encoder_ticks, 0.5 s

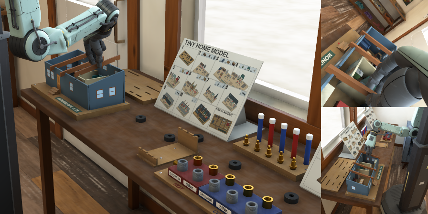R joints -76 0 106 34 -83 -74, 70 453 166, 7 19 -98, -86 51 4, 3, tips 19 45 148, 30 67 150, 8 68 149, -13 52 67. Torso joints 826. Base. Camera 1100 -1196 721, -39 85 -36, 91 42 2
1182,2043,3254,2438,1102,1207,3,19,45,148,30,67,150,8,68,149,-13,52,67,826,0,0,2048

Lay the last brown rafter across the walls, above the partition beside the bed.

1129,2057,3198,2430,1171,1224,0,20,58,144,29,59,148,7,62,147,-13,52,67,826,0,0,2048
